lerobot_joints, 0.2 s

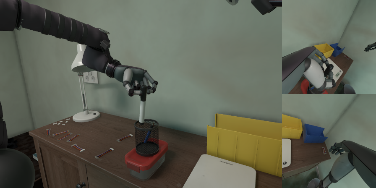R joints -23 17 22 101 -55 59 65, 565 18 1088, 0 0 -100, 100 0 0, 114, tips 15 -24 137, 21 109 141, 4 109 141, -13 110 136, -28 111 118. L joints 7 -20 -31 110 39 62 -26, 379 389 1068, 21 -79 -58, -97 -26 0, 4, tips 17 -27 122, 17 -54 123, 7 -38 66, -9 -36 58, -23 -36 52. Torso joints 408. Camera 280 -112 1198, 16 96 -24, 98 -18 -4
{"right_j1.pos": -23.3, "right_j2.pos": 17.3, "right_j3.pos": 22.1, "right_j4.pos": 100.9, "right_j5.pos": -54.6, "right_j6.pos": 58.8, "right_j7.pos": 65.1, "right_grip.pos": 100, "right_thumb_x.pos": 15.1, "right_thumb_y.pos": -24.4, "right_thumb_z.pos": 137.4, "right_index_x.pos": 21.1, "right_index_y.pos": 109.2, "right_index_z.pos": 140.6, "right_middle_x.pos": 3.9, "right_middle_y.pos": 109.5, "right_middle_z.pos": 140.5, "right_ring_x.pos": -12.6, "right_ring_y.pos": 110.0, "right_ring_z.pos": 135.9, "right_little_x.pos": -28.1, "right_little_y.pos": 111.1, "right_little_z.pos": 118.2, "left_j1.pos": 7.2, "left_j2.pos": -19.9, "left_j3.pos": -31.2, "left_j4.pos": 110.2, "left_j5.pos": 39.4, "left_j6.pos": 62.1, "left_j7.pos": -25.7, "left_grip.pos": 4, "left_thumb_x.pos": 16.6, "left_thumb_y.pos": -26.9, "left_thumb_z.pos": 121.7, "left_index_x.pos": 16.7, "left_index_y.pos": -54.4, "left_index_z.pos": 123.2, "left_middle_x.pos": 6.9, "left_middle_y.pos": -37.6, "left_middle_z.pos": 66.2, "left_ring_x.pos": -8.9, "left_ring_y.pos": -36.3, "left_ring_z.pos": 57.9, "left_little_x.pos": -23.2, "left_little_y.pos": -35.7, "left_little_z.pos": 52.3, "t1.pos": 407.7}

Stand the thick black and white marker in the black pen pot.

{"right_j1.pos": -23.3, "right_j2.pos": 17.3, "right_j3.pos": 22.1, "right_j4.pos": 100.9, "right_j5.pos": -54.7, "right_j6.pos": 58.8, "right_j7.pos": 65.1, "right_grip.pos": 100, "right_thumb_x.pos": 15.1, "right_thumb_y.pos": -24.4, "right_thumb_z.pos": 137.4, "right_index_x.pos": 21.1, "right_index_y.pos": 109.2, "right_index_z.pos": 140.6, "right_middle_x.pos": 3.9, "right_middle_y.pos": 109.5, "right_middle_z.pos": 140.5, "right_ring_x.pos": -12.6, "right_ring_y.pos": 110.0, "right_ring_z.pos": 135.9, "right_little_x.pos": -28.1, "right_little_y.pos": 111.1, "right_little_z.pos": 118.2, "left_j1.pos": 5.1, "left_j2.pos": -16.2, "left_j3.pos": -39.1, "left_j4.pos": 113.7, "left_j5.pos": 44.2, "left_j6.pos": 61.5, "left_j7.pos": -36.3, "left_grip.pos": 1, "left_thumb_x.pos": 15.6, "left_thumb_y.pos": -27.2, "left_thumb_z.pos": 120.7, "left_index_x.pos": 17.6, "left_index_y.pos": -50.2, "left_index_z.pos": 120.9, "left_middle_x.pos": 6.9, "left_middle_y.pos": -36.6, "left_middle_z.pos": 67.2, "left_ring_x.pos": -8.9, "left_ring_y.pos": -35.5, "left_ring_z.pos": 59.2, "left_little_x.pos": -23.2, "left_little_y.pos": -34.6, "left_little_z.pos": 53.4, "t1.pos": 407.7}
